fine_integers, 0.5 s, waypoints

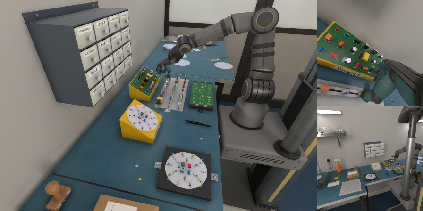R 488 -144 71, -1 0 -100, 88 -47 -1, 12, tips 14 22 91, 14 57 92, 5 36 62. Base. Camera 325 704 488, 18 -80 -58, -97 -22 1
48816,-14350,7111,-26856,-16177,35,1218,1429,2200,9055,1409,5730,9217,484,3625,6211,0,0,0

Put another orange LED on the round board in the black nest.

58674,-27680,3751,-22782,-21602,-32,1203,1443,2168,9071,1375,5726,9206,528,3630,6171,4,5,1
